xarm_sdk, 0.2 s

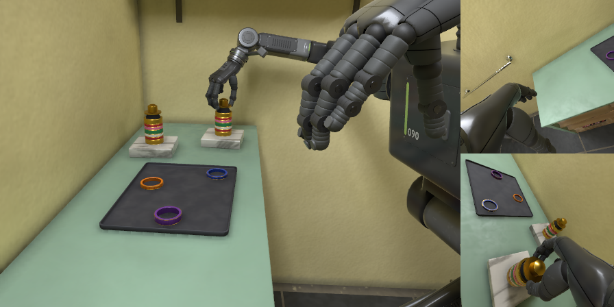R 422 -564 913, -1 -1 -100, 88 47 -2, 45, tips 14 18 124, 24 78 125, 6 78 125, -10 40 63, -21 40 57. L 395 300 1092, 0 0 -100, -100 0 0, 96, tips 15 12 123, 21 -106 124, 4 -106 125, -13 -107 122, -28 -104 102. Base. Camera 562 578 1179, -13 -92 -36, -99 14 2
right.set_servo_cartesian([422.1, -563.7, 913.2, -179.0, 0.2, 117.9])
right.set_gripper_position(396)
right.move_thumb(13.8, 18.2, 124.0)
right.move_index(23.7, 78.2, 125.2)
right.move_middle(5.7, 77.6, 124.9)
right.move_ring(-9.6, 40.4, 62.8)
right.move_little(-20.9, 39.9, 56.8)
left.set_servo_cartesian([394.7, 300.2, 1092.4, 179.9, 0.0, -89.9])
left.set_gripper_position(850)
left.move_thumb(15.1, 12.0, 123.1)
left.move_index(21.1, -105.6, 124.2)
left.move_middle(4.0, -106.2, 125.3)
left.move_ring(-12.6, -106.9, 121.5)
left.move_little(-28.1, -104.4, 102.2)
base.move(0.0, 0.0, 0.0)

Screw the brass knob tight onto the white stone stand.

right.set_servo_cartesian([422.8, -562.5, 914.2, -179.7, 0.4, 93.2])
right.set_gripper_position(259)
right.move_thumb(16.9, 30.6, 122.2)
right.move_index(23.0, 68.1, 124.4)
right.move_middle(6.3, 68.7, 123.0)
right.move_ring(-9.6, 40.4, 60.5)
right.move_little(-20.9, 39.9, 54.9)
left.set_servo_cartesian([395.1, 300.4, 1092.6, 180.0, 0.0, -89.9])
